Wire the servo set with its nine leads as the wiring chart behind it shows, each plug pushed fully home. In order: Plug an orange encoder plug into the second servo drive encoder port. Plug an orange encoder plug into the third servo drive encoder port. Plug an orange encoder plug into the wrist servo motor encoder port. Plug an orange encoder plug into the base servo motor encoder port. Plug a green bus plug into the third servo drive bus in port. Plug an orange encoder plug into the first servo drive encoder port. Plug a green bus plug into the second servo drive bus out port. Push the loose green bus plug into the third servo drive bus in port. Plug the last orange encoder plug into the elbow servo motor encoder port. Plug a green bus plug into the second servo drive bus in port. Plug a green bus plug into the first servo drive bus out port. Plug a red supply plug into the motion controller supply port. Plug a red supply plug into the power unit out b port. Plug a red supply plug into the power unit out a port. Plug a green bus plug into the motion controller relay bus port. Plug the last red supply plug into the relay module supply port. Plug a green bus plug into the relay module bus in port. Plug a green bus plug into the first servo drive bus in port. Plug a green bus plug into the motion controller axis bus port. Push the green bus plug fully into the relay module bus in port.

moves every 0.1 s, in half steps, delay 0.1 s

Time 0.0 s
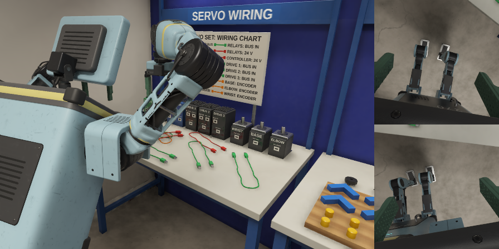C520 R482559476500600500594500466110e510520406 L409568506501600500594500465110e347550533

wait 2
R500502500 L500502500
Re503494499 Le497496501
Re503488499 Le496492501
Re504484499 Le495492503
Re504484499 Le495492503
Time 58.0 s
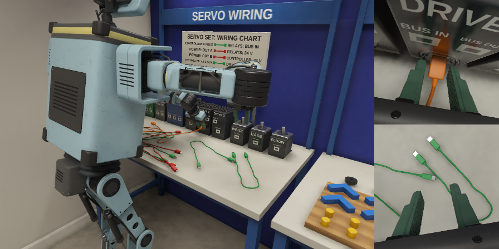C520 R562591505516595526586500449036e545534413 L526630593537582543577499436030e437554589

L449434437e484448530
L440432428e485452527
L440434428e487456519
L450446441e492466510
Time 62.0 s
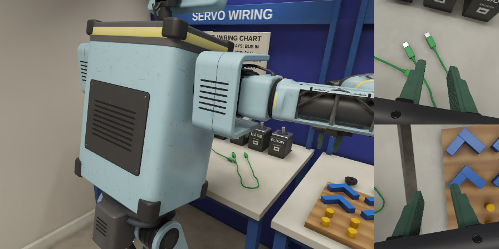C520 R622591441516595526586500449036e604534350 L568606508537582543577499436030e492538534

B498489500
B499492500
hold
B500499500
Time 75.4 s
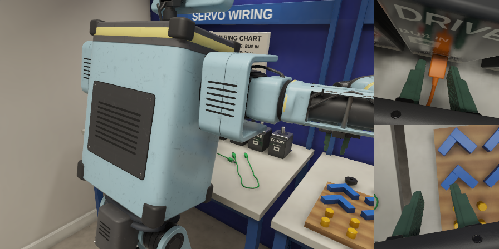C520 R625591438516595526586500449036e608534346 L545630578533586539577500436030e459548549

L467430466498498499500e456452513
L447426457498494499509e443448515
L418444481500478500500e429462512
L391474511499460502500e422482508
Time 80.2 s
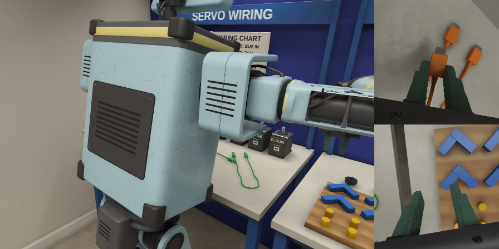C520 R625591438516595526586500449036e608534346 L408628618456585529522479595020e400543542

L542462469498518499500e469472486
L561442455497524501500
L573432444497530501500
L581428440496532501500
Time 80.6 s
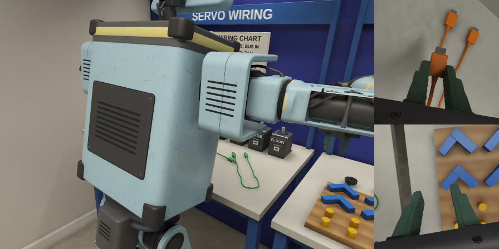C520 R625591438516595526586500449036e608534346 L418619610460585535536480591020e395539540

L581426440495532503500
L581426440495534503500
L583426441497534503500
L585426440497534503500
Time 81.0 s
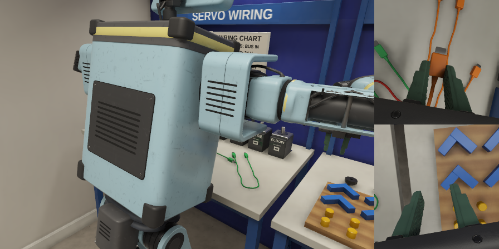C520 R625591438516595526586500449036e608534346 L436602597469585542559483579020e389536536

L586430438495534503500
L592444438495536503500e525480519
L602458434497538503500
L606478434497540503500
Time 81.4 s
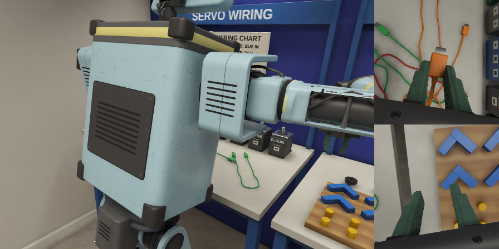C520 R625591438516595526586500449036e608534346 L455588583479586547578486561020e391532538

L610496435497542503500
L609510437497542503500
L611516438497542503500e586492534
L611520438499542504500e591492532
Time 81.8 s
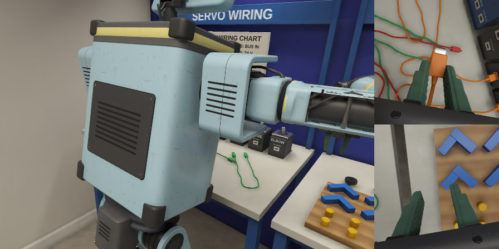C520 R625591438516595526586500449036e608535346 L479588569492586550594489534020e405531545

L612520436499542504500e598496528
L611522438499542504500e600504522
L612522442499542504500e601506514
L612532446499544504500e601510506
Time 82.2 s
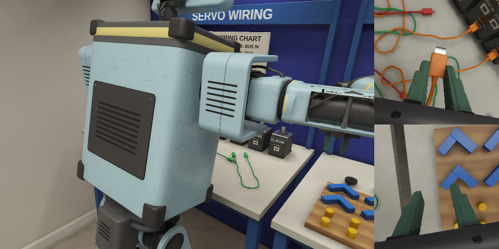C520 R625591438516595526586500449036e608534346 L504592555505586550600492502020e426530551

L611542457499544504500e599516501
L612554467499542504500e592526495
L610562479501542503500e586532488
L610564486502542501500e581532484
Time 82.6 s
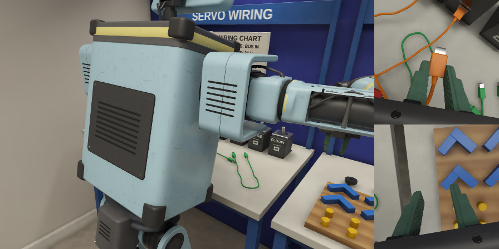C520 R625591438516595526586500449036e608534346 L529603546518587546595496470020e449534552

L605570488501542503500e576538481
L599568495501538503500e571538477
L591566505502532501500e564536473
L572566519502522501500
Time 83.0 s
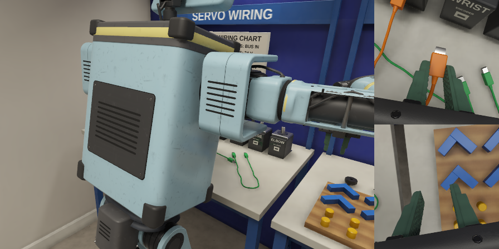C520 R625591438516595526586500449036e608534346 L552617543528587540583499444020e466541547

L553558532503512499500
L536550537
L524540535
L511522523500500500500
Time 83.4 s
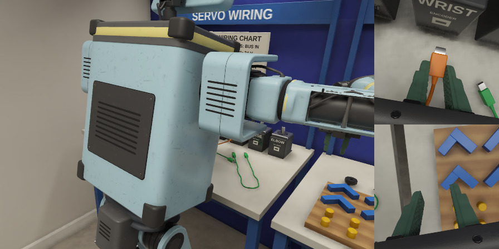C520 R625591438516595526586500449036e608534346 L563630549532587538578500437020e476549542

hold
hold
L499500502
hold
hold
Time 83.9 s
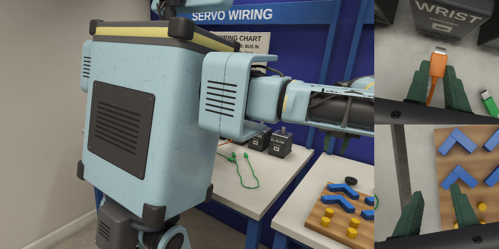C520 R625591438516595526586500449036e608534346 L564632551532587538578500437020e477551541

hold
hold
L502498513497500501500
L506498525496502501500
L511500525497502501500
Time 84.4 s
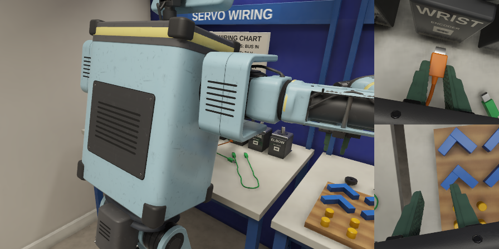C520 R625591438516595526586500449036e608534346 L564631553531587537578499437020e477552541

L513500519
L512498514e513496494
L511500512e510496495
L510500509
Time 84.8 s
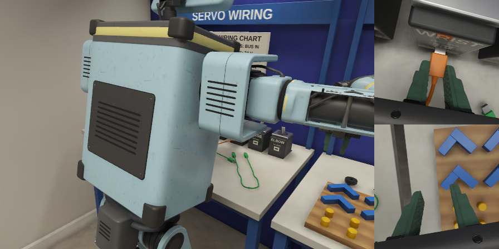C520 R625591438516595526586500449036e608534346 L567631557531588536577499436020e479551540

L507502511
L511502516
L514502521
L512502521
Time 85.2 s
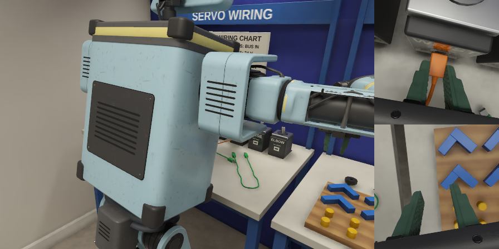C520 R625591437516595526586500449036e608534346 L568631558531588536577499436020e481552539

hold
L503502509
L499502502
L497502501
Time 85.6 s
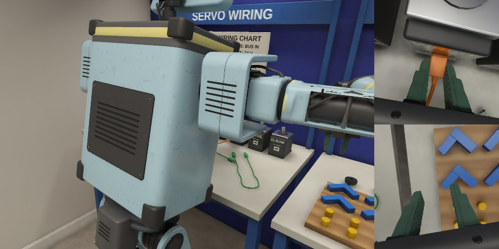C520 R625591438516595526586500449036e608534346 L569631558531588536577499436020e481552538

hold
hold
L497502501500500500515
L497502501500500500510
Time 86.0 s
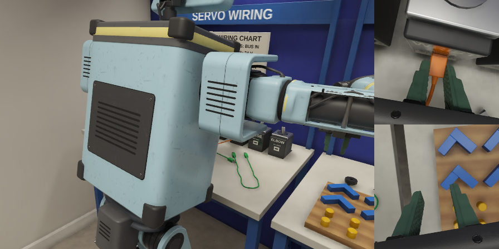C520 R625591438516595526586500449036e608534346 L569631558531588536577499436021e480552539

L500500500
hold
L497486495
L491464489
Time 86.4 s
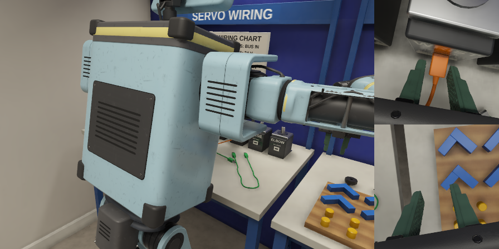C520 R625591438516595526586500449036e608534346 L568631558531588536577499436030e480552539

L478442476500498500500e476456522
L461430458e466446527
L436434464500486500504e450452530
L406456486499466502500e440468529
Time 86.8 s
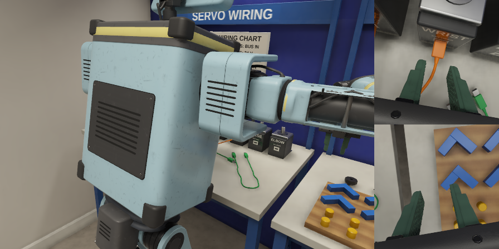C520 R625591438516595526586500449036e608534346 L562618552531588537578499438030e475544543

L386480507499450502500e434484527
L378496525500442500500e434496522
L377506533500438500500e435502519
L377508535499436502500e436504515
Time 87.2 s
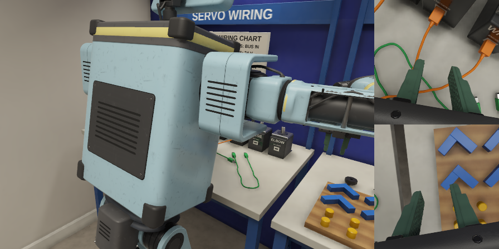C520 R625591438516595526586500449036e608534346 L537614555515588546596499471034e461539549

L376510533501436503500e436506510
L376508533501436503500e432506507
L376508531499436502500e429506504
L374512530499436502500e428506502
